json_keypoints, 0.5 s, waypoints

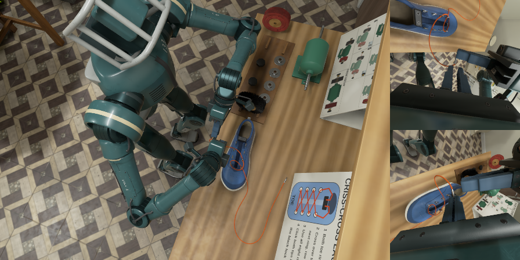R 370 -134 216, 6 67 -74, 6 74 67, 2. L 337 -105 237, -5 -61 -79, -4 -79 61, 11. Base. Camera 471 -415 1252, -19 28 -94, 94 32 -10
{"right": {"points": [363.0, -214.6, 304.4, 369.2, -142.3, 208.2, 370.5, -126.0, 223.2]}, "left": {"points": [343.4, -31.8, 331.8, 336.7, -117.4, 246.4, 338.1, -92.8, 227.4]}, "base": [0.0, 0.0, 0.000]}

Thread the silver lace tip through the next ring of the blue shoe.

{"right": {"points": [363.1, -214.7, 304.4, 369.3, -141.7, 208.7, 370.5, -126.7, 222.5]}, "left": {"points": [345.7, -45.8, 309.7, 338.4, -131.0, 224.2, 340.8, -106.5, 205.2]}}
